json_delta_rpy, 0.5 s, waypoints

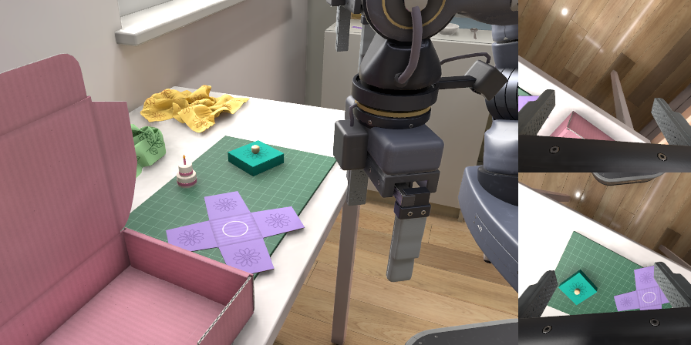R 410 -173 1021, 0 0 -100, 0 100 0, 110. L 497 185 954, 0 0 -100, 0 100 0, 110. Base. Camera 656 533 1236, -11 -85 -51, -99 14 -2

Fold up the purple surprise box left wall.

{"right": {"position": {"x": 1.1, "y": 1.5, "z": -0.4}}, "left": {"position": {"x": 1.3, "y": 1.6, "z": -1.0}}, "base": {"forward": 93.0, "left": 62.7, "turn_left": 0.0}}
